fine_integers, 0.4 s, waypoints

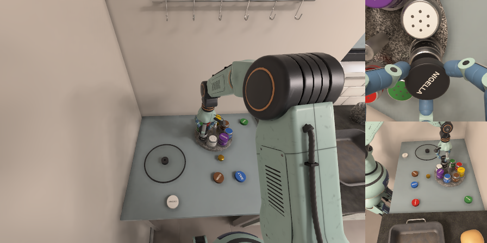R 524 76 112, 0 1 -100, -25 97 1, 44, tips 0 -28 145, 27 16 145, -26 15 146. Base. Camera 49 207 692, 68 -2 -74, -3 -100 0
52434,7611,11177,-3931,31142,90,4358,0,-2841,14527,2666,1555,14546,-2604,1509,14553,0,0,0

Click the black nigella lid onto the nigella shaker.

52410,7383,10999,-3905,31174,31,2898,0,89,13092,-1023,-531,12192,991,-564,12196,6,1,-1
